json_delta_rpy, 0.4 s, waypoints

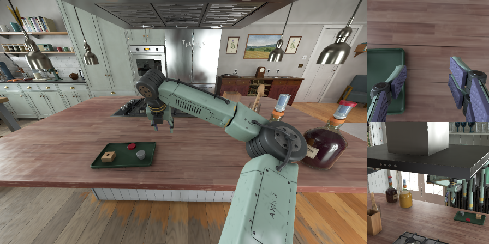R 664 292 153, 44 16 -88, 37 -93 1, 60. Base. Head 21 28. Camera 241 33 442, 82 32 -47, 36 -93 0

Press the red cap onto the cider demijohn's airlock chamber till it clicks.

{"arm": {"position": {"x": -29.5, "y": 132.6, "z": -60.3}, "rotation": {"roll": 0.3, "pitch": 0.9, "yaw": 9.8}}, "head": {"pan": -0.1, "tilt": 0.0}}
